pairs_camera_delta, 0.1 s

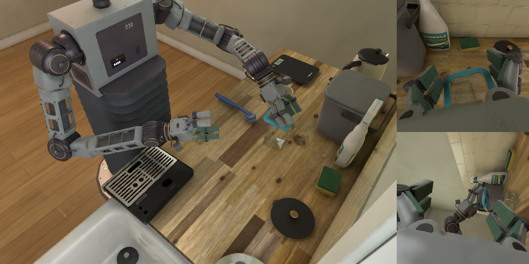R 56 -22 944, 96 -13 -26, 29 36 89, 112. L 331 -52 1006, 56 83 7, -53 42 -74, 97. Camera 876, -1 -67 -74

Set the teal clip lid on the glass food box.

R: position x=+0 y=+0 z=+0 | L: position x=+13 y=+14 z=+17 rotation rx=+6.7 ry=+2.5 rz=-3.8 grip=-10
